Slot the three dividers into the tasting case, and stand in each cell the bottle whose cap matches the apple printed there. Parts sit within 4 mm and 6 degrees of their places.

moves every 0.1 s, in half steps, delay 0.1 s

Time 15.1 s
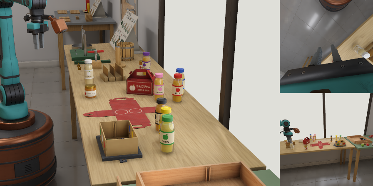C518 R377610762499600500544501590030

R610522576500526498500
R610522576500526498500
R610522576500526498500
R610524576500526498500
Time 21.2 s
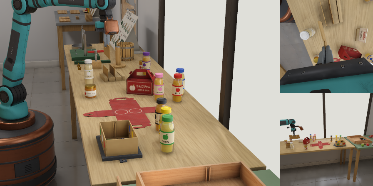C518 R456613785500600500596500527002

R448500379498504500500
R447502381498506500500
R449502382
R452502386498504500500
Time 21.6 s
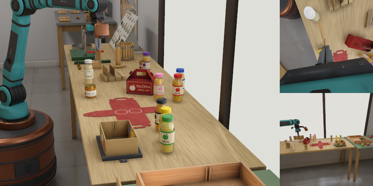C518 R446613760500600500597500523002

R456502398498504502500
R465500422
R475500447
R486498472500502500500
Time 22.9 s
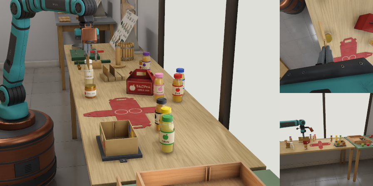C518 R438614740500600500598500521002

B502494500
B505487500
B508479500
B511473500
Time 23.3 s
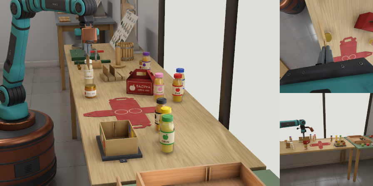C518 R438614737500600500598500521002

B513467500
B515461500
B518455500
B520449501
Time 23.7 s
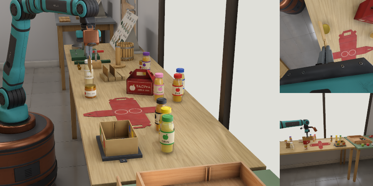C518 R442614722500600500598500521002

B522444501
B523440500
B525437500
B526434500
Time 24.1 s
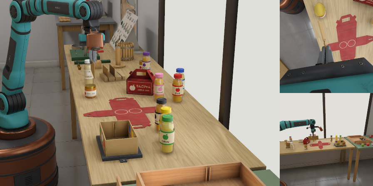C518 R448614701500600500598500521002

B527432500
B527430500
B528429500
B528429500
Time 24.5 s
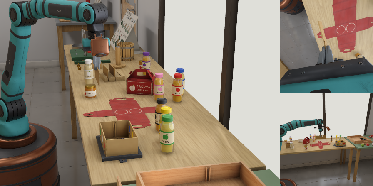C518 R456614672500600500598500521002

B528430500
R499496504 B527432501
B526434501
B525436500
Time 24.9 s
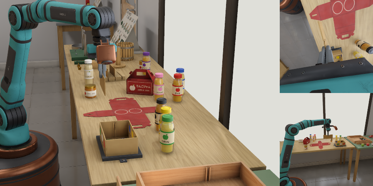C518 R465614642500600500598500521002

B524439500
B522443500
B520448500
B518453500
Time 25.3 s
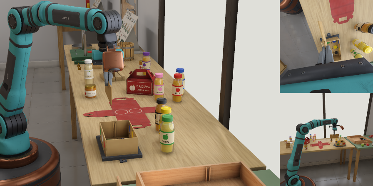C518 R472614616500600500598500521002

B516459500
B514465500
B512471500
B509477500
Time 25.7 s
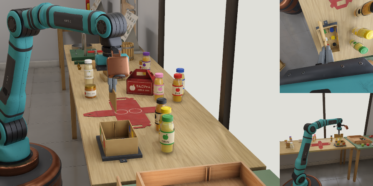C518 R477614598500600500598500521002

B506484500
B503492500
hold
hold
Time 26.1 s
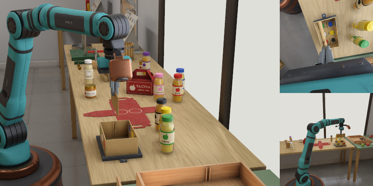C518 R479614590500600500598500521002

hold
hold
R502516502
R503536503
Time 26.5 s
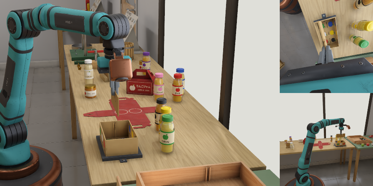C518 R479614590500600500598500521002

R507558504
R510568502
R509560504
R505544503
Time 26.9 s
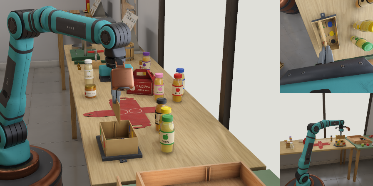C518 R481625590500600500598500521002

R502522502
hold
hold
hold
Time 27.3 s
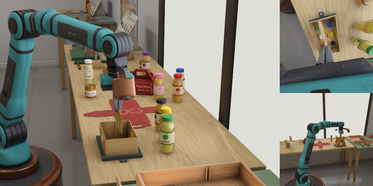C518 R482629590500600500598500521002

R498510510
R497524514
R497534514
R498532508
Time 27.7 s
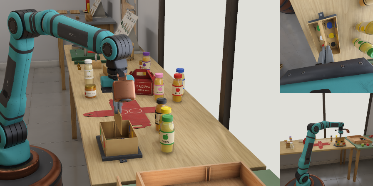C518 R481632592500600500598500521002

R497534503
R498540502
R498550502
R500558502
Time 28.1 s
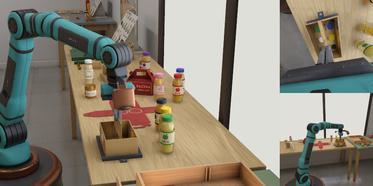C518 R481639592500600500598500521002

R500556502
R499548504
R497532503
R497518503
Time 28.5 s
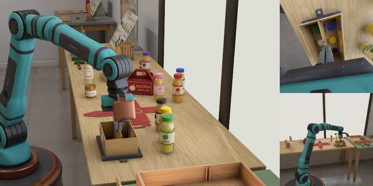C518 R481650592500600500598500521002

R498506502
hold
hold
R500498502500500500528
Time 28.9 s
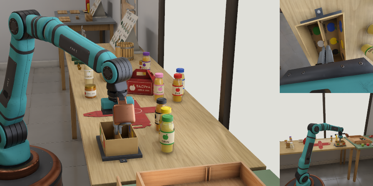C518 R481652592500600500598500521002

hold
hold
hold
hold
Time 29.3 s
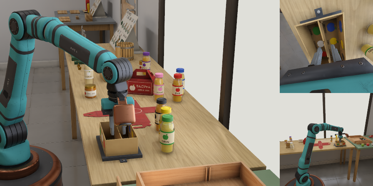C518 R481652592500600500598500521030

R498496502
hold
hold
hold
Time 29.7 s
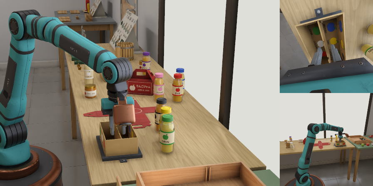C518 R481652592500600500598500521030

hold
hold
R500472502
R499444506
R495410521
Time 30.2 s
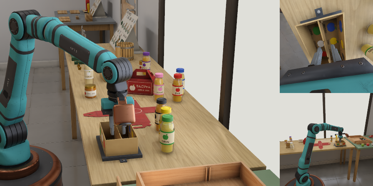C518 R481651592500600500598500521030

R492396545
R489398575500498500500
R487416602
R485438620500498500500
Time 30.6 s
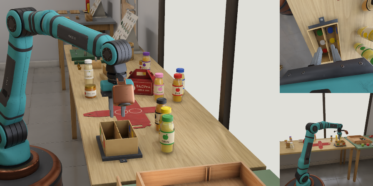C518 R480633601500600500598500521030

R483454627500498500500
R482466631
R481476635500498500500
R481482637500498498500
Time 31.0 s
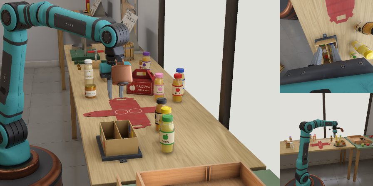C518 R478625621500600500597500522030

R481486637
R481490635502498500500
R481494635502498500500
R481496635
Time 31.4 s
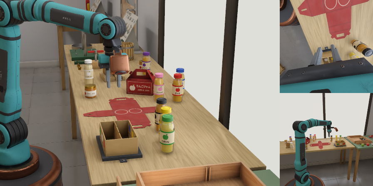C518 R475623645500600499597500523030

R481496637500498500500
R481498637500498500500
R483502638502496500500
R483502638
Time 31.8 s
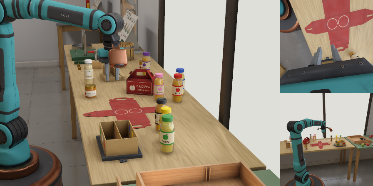C518 R472623669500600499597500525030

R483502636
R481502635
R481500635500498498500
R481502637
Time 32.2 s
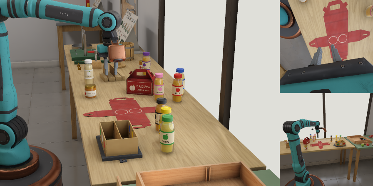C518 R469624693500600499597500526030

R483500638
R483502636502498500500
R483502636
R483502636502496500500
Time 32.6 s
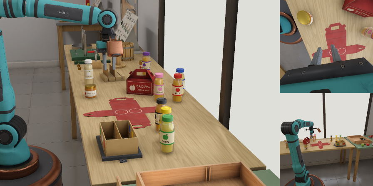C518 R465624721500600499596500527030

R483502636
R483502636
R483502636502498500500
R483502638
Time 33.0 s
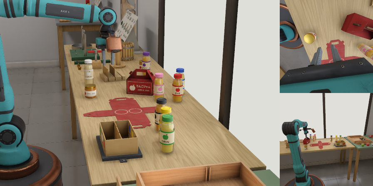C518 R462625742500600499596500528030

R483502638502498500500
R483502636
R483504636502498498500
R483508636
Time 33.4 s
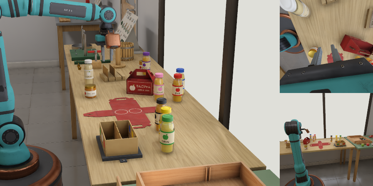C518 R459626769500600499596500529030

R483514636502496500500
R484520634
R485530630
R485544618502498500500
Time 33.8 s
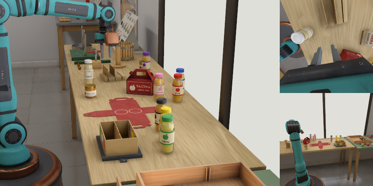C518 R456628790500600499595500531030

R488556598
R491556566
R496548534
R497528512
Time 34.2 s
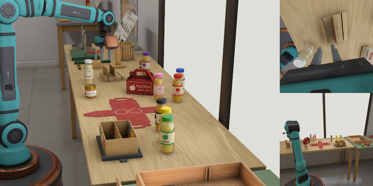C518 R454637809500600499595500532030

hold
hold
hold
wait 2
R499498496
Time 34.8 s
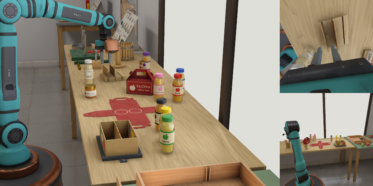C518 R454641811500600500595500532030

hold
R499498496
hold
hold
R496520501
